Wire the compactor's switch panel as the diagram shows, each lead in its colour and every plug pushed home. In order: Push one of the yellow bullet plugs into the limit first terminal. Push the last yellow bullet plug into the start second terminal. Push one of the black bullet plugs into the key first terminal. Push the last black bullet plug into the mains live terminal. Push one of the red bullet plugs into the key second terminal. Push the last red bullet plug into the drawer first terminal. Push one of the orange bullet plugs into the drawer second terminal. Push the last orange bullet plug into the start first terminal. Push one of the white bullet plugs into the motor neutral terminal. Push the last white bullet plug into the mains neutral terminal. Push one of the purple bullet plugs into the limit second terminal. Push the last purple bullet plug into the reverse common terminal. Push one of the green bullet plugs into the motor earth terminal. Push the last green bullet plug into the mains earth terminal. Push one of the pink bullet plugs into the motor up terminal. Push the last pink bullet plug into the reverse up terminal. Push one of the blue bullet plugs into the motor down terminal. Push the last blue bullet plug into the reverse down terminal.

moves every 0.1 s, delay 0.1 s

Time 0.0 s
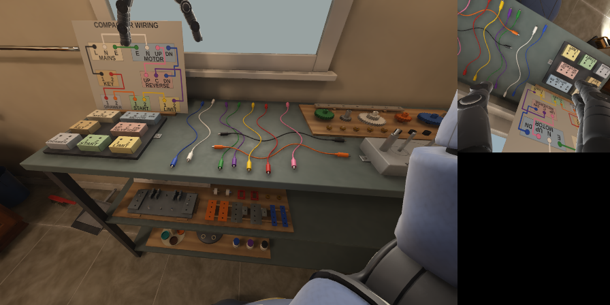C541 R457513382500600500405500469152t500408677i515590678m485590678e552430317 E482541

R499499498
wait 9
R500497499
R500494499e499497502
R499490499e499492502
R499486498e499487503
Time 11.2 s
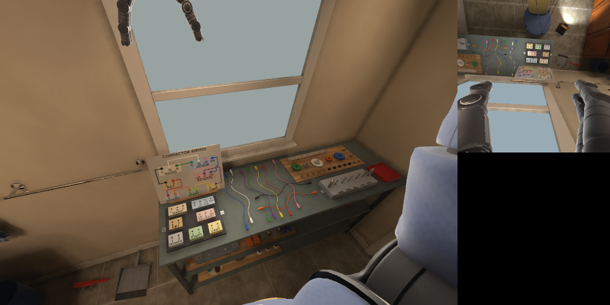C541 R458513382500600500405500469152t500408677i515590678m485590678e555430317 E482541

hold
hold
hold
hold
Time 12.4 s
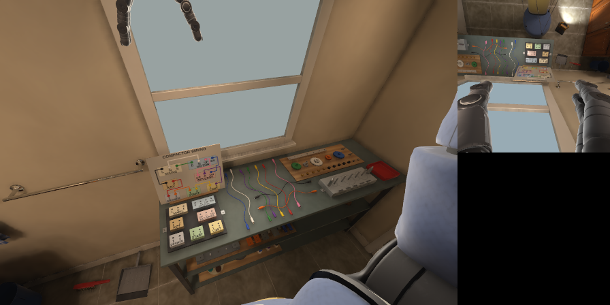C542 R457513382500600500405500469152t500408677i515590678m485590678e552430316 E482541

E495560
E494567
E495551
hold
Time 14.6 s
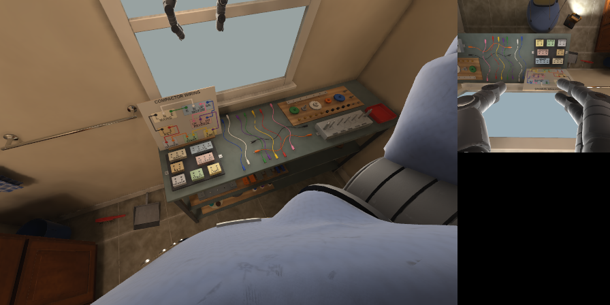C559 R479558393500600502404501471094t500436677i515552678m485552678e580445347 E481558

R527550506501502500500t500510500i500487484m500487484e522526520
R527551507t500510500i500488486m500488486e522528519
R527551507501501500500t500511494i500489491m500489491e521528518
R527550507501502500500t500512488i500490497m500490497e520528517
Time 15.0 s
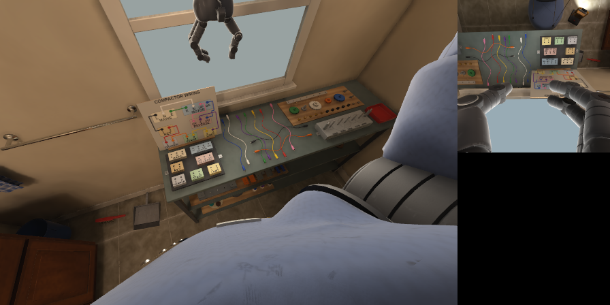C559 R491580397500600503403500474064t500448677i515535663m485535663e589456355 E481558

R527550507t500512484i500489499m500489499e520529517
R527550510501501500500t500512488i500495500m500495500e518531517
R525548514502502500500t500509493i500495500m500495500e515531517
R523546520t500507497i500498500m500498500e511530517
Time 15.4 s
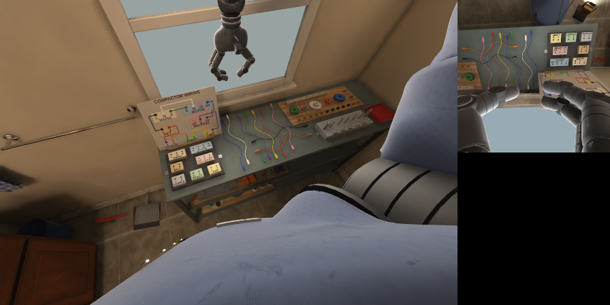C559 R502600400500600503403500476039t500463663i515524660m485524660e596468362 E481558

R523546524501501500500t500506499e510531517
R522546527501502500500t500505500e509532516
R522544529502502500500t500503500e507531515
R522545529t500505499i500497499m500497499e506531515
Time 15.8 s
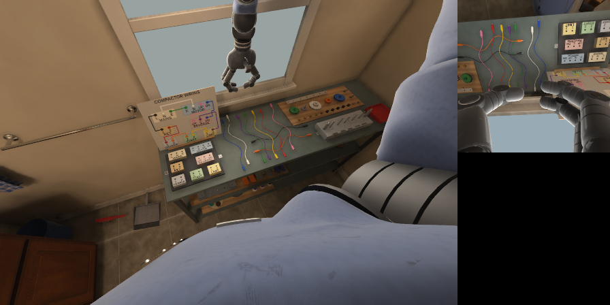C559 R512621410500600504402501478027t500472658i515521660m485521660e599480369 E481558

R522543529502501501500t500503500i500499500m500499500e505531514
R522544530502502501500t500504499i500497499m500497499e504533514
R521543530t500507497i500494498m500494498e502533514
R522545530502501500500t500501501i500501501m500501501e500534514
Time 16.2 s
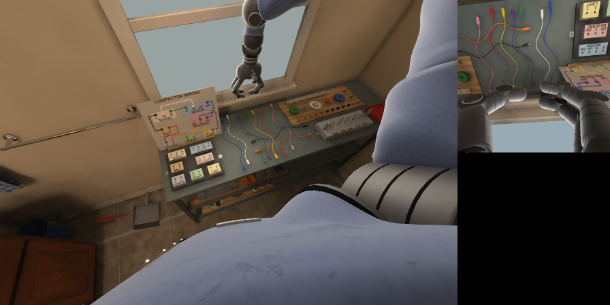C559 R523644425499600506402500481020t500477658i515520659m485520659e601493375 E481558

R521544529502501500500
R521544529502502500500
R521543530
R522543530502501501500i500501500m500501500
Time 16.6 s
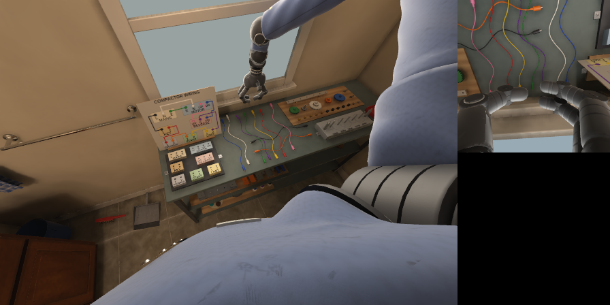C559 R533664438499600506402501483019t500478658i515520660m485520660e600507380 E481558

R521543530502501501500
R518542528502501500500e504551509
R515542525502501500500e511561506
R511541520e509560504
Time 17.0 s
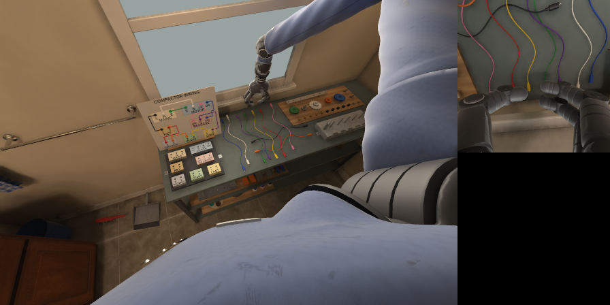C559 R542683451499600507401500484020t500478659i515521660m485521660e601524384 E481558

R505537515e503554503
R500533510501501500500
R497529506e499548500
R495520504e502541498
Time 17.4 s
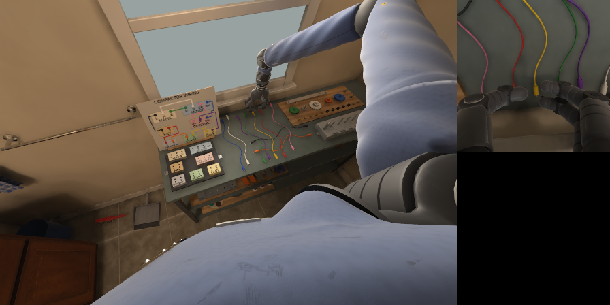C559 R545701458499600508401500485020t500478659i515521660m485521660e602546386 E481558

R500514501e500527499
Re498513500
R499499499
hold
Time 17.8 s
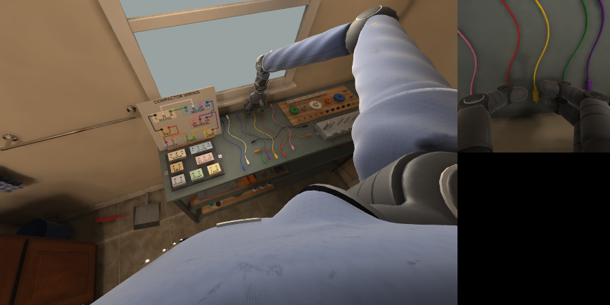C559 R545708460499600508401500486020t500478659i515521660m485521660e603557385 E481558

R498498499
hold
hold
hold
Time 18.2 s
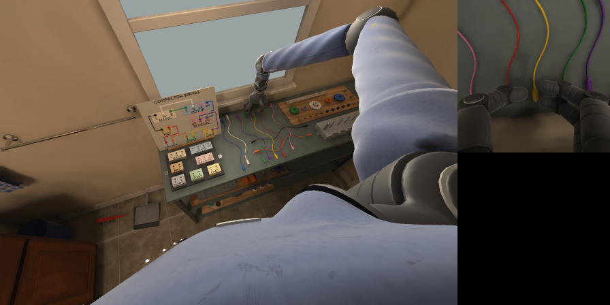C559 R544708460499600508401500486020t500478659i515521660m485521660e603557385 E481558

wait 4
R499497498
hold
R499497498
hold
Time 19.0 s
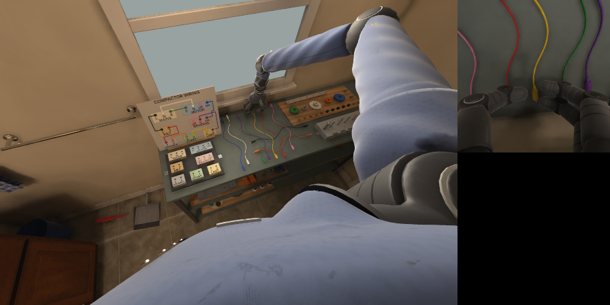C559 R544708460499600508401500486020t500478659i515521660m485521660e604557385 E481558

hold
R499498500502497501500
R498499502503494501500
R498500504504492501500
R497500505504492501500e503508498
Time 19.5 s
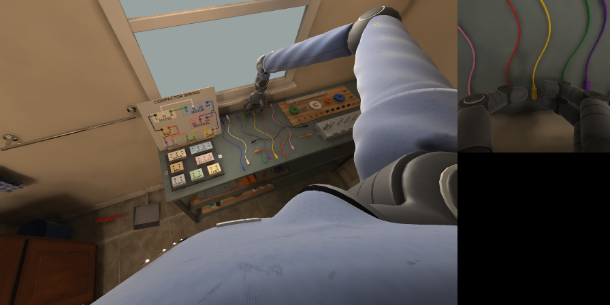C559 R544708461498599511402500480020t500478659i515521660m485521660e605556385 E481558

R498499504504493501500e506511497
R499499503503494501500e505509497
R499498501502496500500
hold
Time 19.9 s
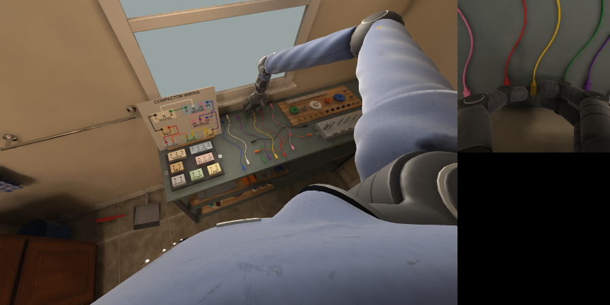C559 R543708463495599515405500470020t500478659i515521660m485521660e607558383 E481558

R498498499
hold
hold
R500501499
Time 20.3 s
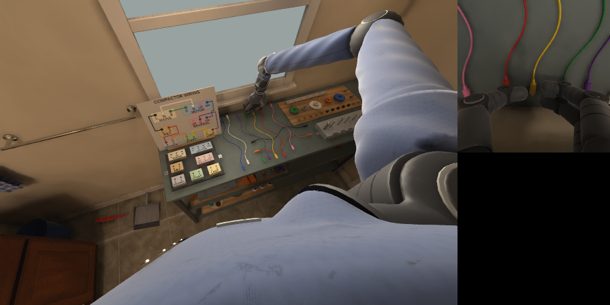C559 R543708463495599516405500470020t500478659i515521660m485521660e607558383 E481558

R500503499
R499504498
R499504498
R499504499501500501500
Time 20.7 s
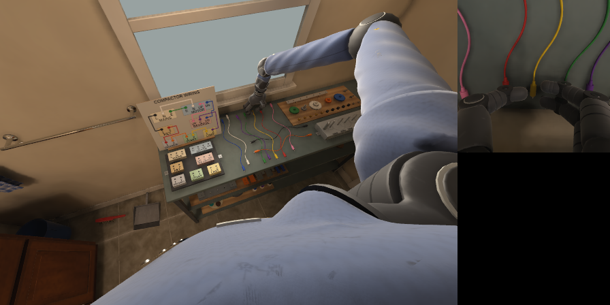C559 R543710463495599516405500470020t500478659i515521660m485521660e607559384 E481558

R499503499
R500503499
R499504499
R499504499
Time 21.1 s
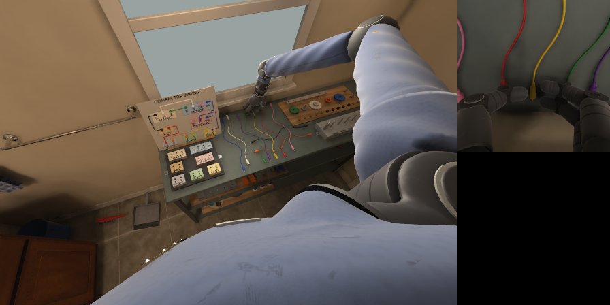C559 R543713464494599516405500470020t500478659i515521660m485521660e607561383 E481558

R500504499
R500504498
R500504498
R500504499
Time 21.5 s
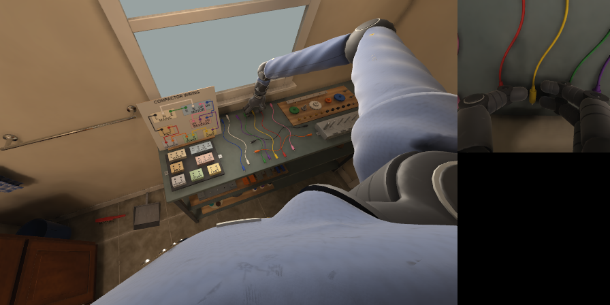C559 R543715464494599516405500470020t500478659i515521660m485521660e606563383 E481558

R500504499
R500498499
R500497499
hold
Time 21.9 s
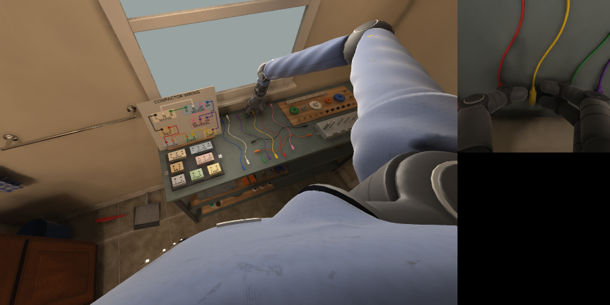C559 R543716464494599516405499470020t500478659i515521660m485521660e606564384 E481558

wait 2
Ri500501501
R500498498
R501497496500500499500
R501497494i500501501
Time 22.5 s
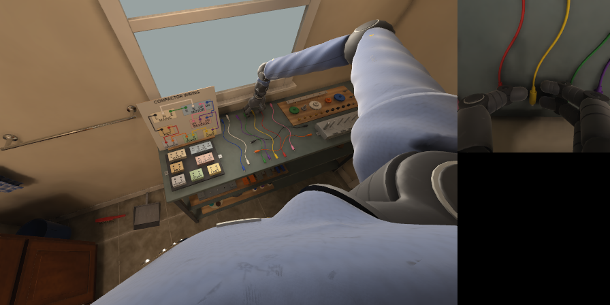C559 R543716464494599516405500470020t500478659i515521660m485521660e606564383 E481558

hold
R501498498
R500499499
Ri500499500
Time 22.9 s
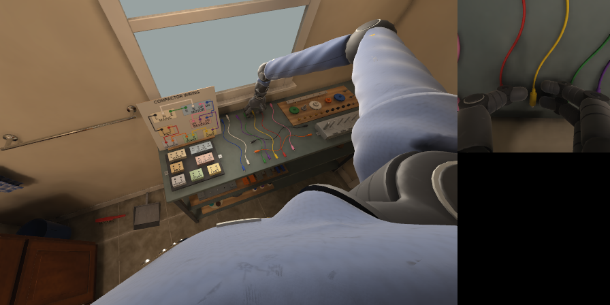C559 R544716462495599516405500470021t500478659i515521661m485521660e606563383 E481558

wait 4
Ri500501500
R500499498
hold
hold
R500498499
Rt500503500i500497501m500496500
R500499499t500505500i500496500m500495500
R499500499i500495500m500495500
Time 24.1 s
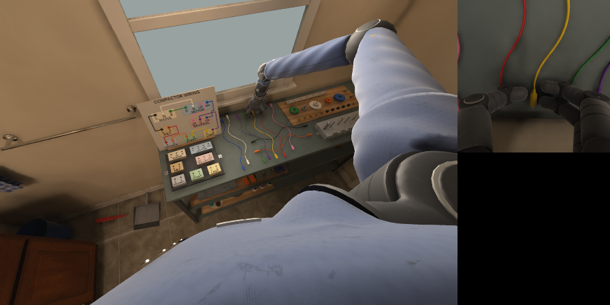C559 R544716462495599516405500470020t500478659i515521660m485520660e607563383 E481558

R499501499t500504500i500495500m500495500
Rt500503500i500496501m500495500
Rt500503500i500496501m500495500
R500499499500500500500t500504500i500496501m500495500
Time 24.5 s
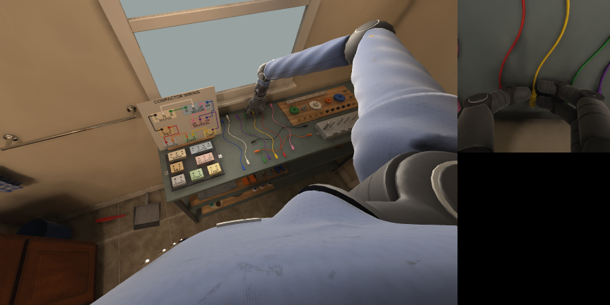C559 R544716463495599516405500470009t500483659i515515659m485515660e606564383 E481558

Rt500499500i500496501m500500499
Ri500496501m500500499
Ri500496500
Ri500496501
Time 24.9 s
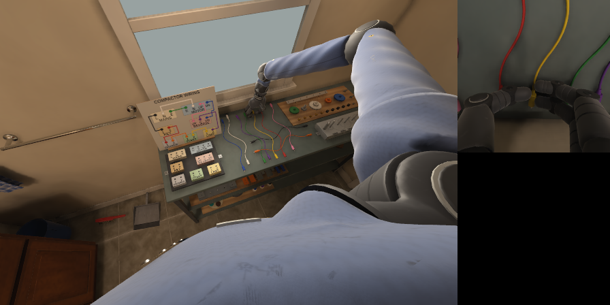C559 R544716463495599516405500470005t500484659i515510659m485513660e606564383 E481558

Ri500496501
Ri500496501
Rt500504498i500499499m500498499
Rt500505498i500499499m500497499
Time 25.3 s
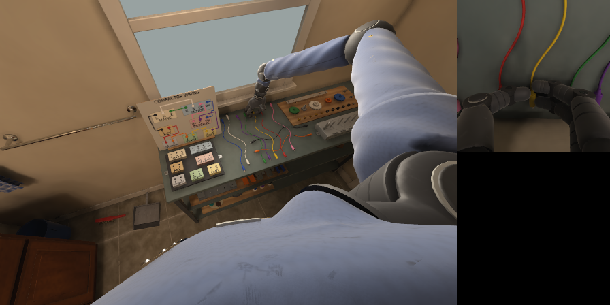C559 R543716463495599516405500470003t500483659i515505660m485513660e606564383 E481558

hold
Rm500496499
Rt500505497i500498499m500496498
Rm500495498
R500499499t500506497i500497499
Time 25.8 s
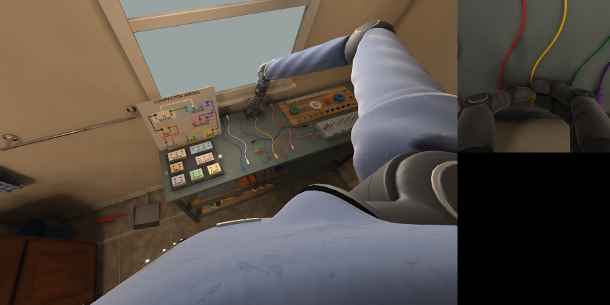C559 R544716463495599516405500470002t500485659i515505659m485513660e606564383 E481558

hold
hold
R500496499t500507496i500496498m500493497
R500491498
R499483498500501500500t500508495i500495497
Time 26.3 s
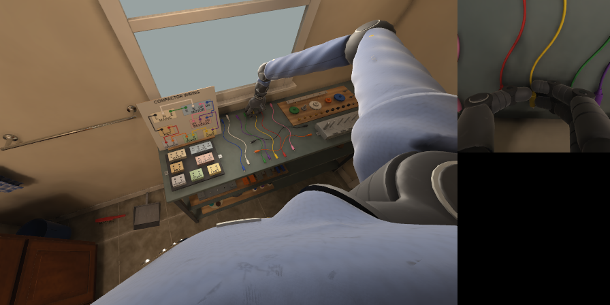C559 R544716463495599516405500470001t500485659i515505659m485513660e606564383 E481558

R498476496500502501500t500509495m500492496
R495469489500504503500i500495497
R493464482500507505500t500510494m500491496e521485492
R490460473499511508500i500494497e528485488
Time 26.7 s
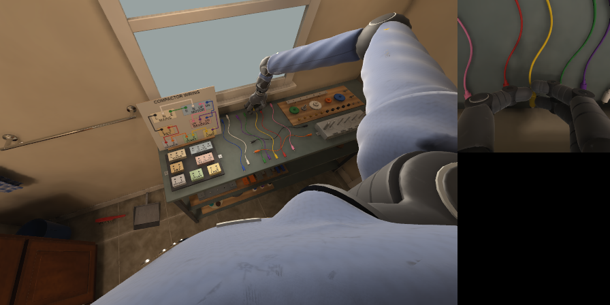C559 R543707461494598516404498473001t500485659i515504659m485513660e612559381 E481558

R488459466498514510500t500511494m500490496e537489481
R486459463497515512500t500511493i500493496m500489495e539494478
R485458461497516512500t500512493e537493477
R485457461496516512500i500493495m500488494e536492476
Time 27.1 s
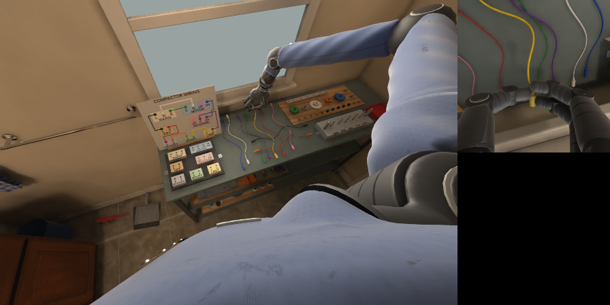C559 R537688446481597517402482495000t500486659i515503659m485513661e627553373 E481558

R485459460495516513500t500513492i500492495e534496476
R485459460495516513500m500487494e534497474
R484455462495516513500t500514491
R485459460493515513500i500491495m500487493
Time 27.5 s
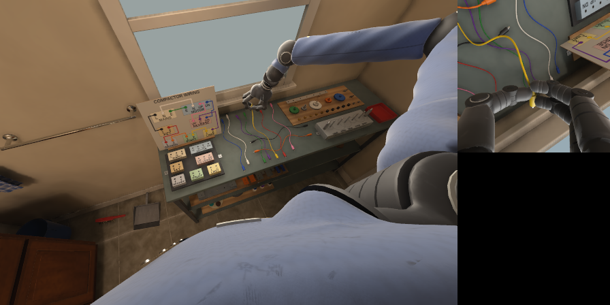C559 R532672432470594518407467517000t500486659i515503659m485513661e643549363 E481558

R485459461493515513500
R485458462493515513500t500516490i500490494m500486492
R484457461492515513500e525496474
R484458461491514513500t500517489m500485492
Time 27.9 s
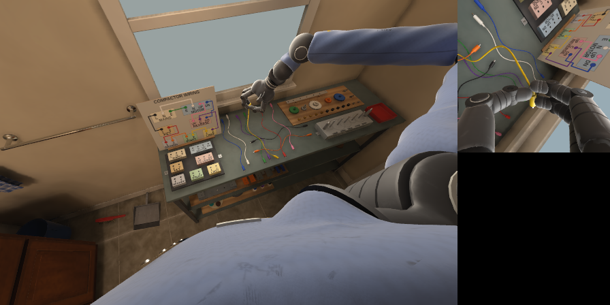C559 R525654416457589518421454540000t500486659i515503659m485513661e655548351 E481558

R484459462491513513500
R485459461491513513500t500517488i500489492m500484491
R485458461491513513500
R485459461490513513500t500518488i500488492m500483491
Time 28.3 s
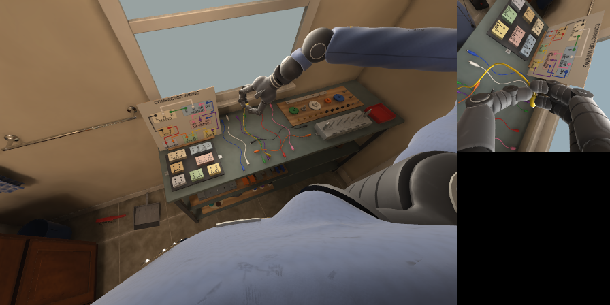C559 R518636397444581518444447564000t500486660i515503659m485513661e664548341 E481558

R484461462489513513500
R482472463489512513500t500519487m500482490
R481487466488511513500
R479508470488511513500t500520486i500487491m500481490
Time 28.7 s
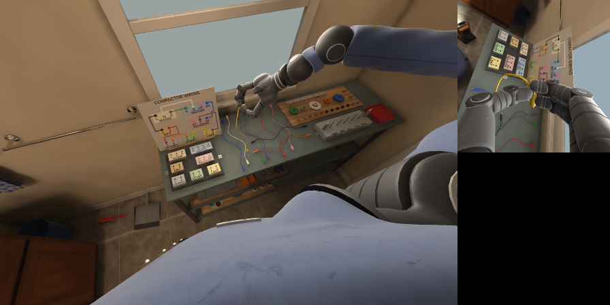C559 R511622382433572518468450580000t500486660i515503659m485513661e670547333 E481558

R478526473488511513500
R476540475488510513500e501515500
R476546475487510513500t500521484i500486490m500480488e496519505
R476549476487510513500e494523509
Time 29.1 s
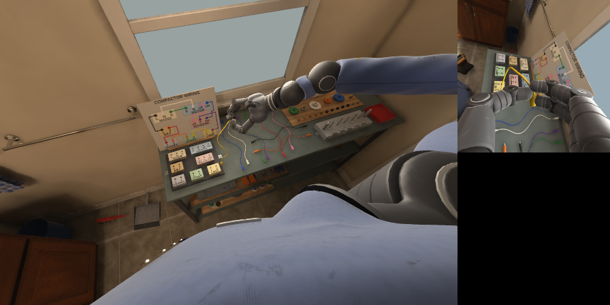C559 R501633371424562517490462592000t500486660i515502659m485513661e670552332 E481558

R476550475487510513500e489529512
R477549476487509513500e487531514
R477550475487508513500e483536516
R477549475488507512500e479541516
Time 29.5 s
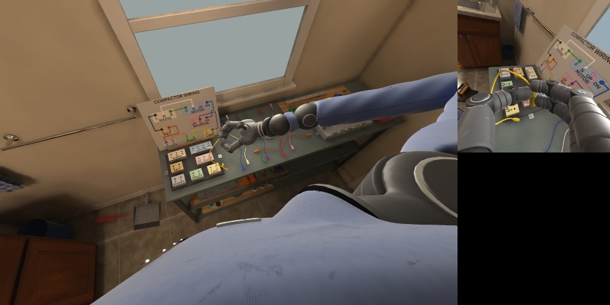C559 R492651362416552517507479598000t500486660i515502659m485512661e664563339 E481558

R477550476489506510500e476543517
R477548478491505507500e474543516
R478545481495503505500e473541514
R482539488498501503500
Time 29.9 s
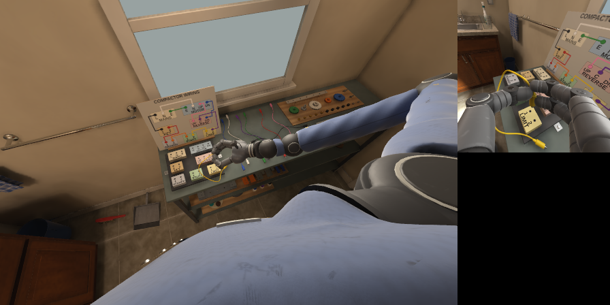C559 R481673352411542516518499598000t500486660i515502659m485512661e654580347 E481558

R486533495
R489527502t500521485m500481489
R492522507t500518488i500489493m500483491
R493519509t500515490i500491494m500486493e488508507
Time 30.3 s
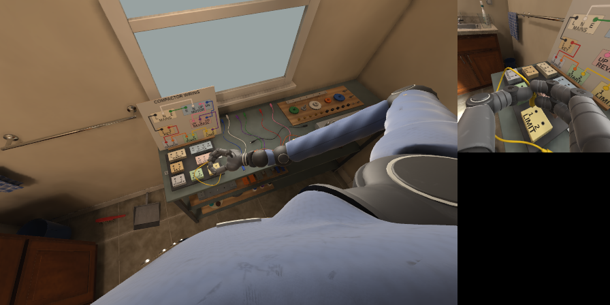C559 R475687351410540516518500598000t500486660i515502659m485512661e645593351 E481558

R494516507t500512493i500494496m500489495
R495511505
R497507503500501499500i500493496
hold
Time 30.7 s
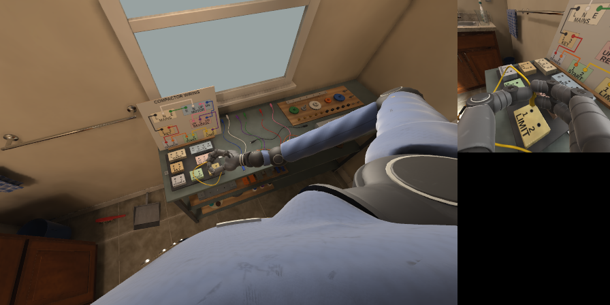C559 R473693354410540516518500598000t500486660i515503660m485512661e640597354 E481558

R499500499
hold
hold
R498506497
R497512496
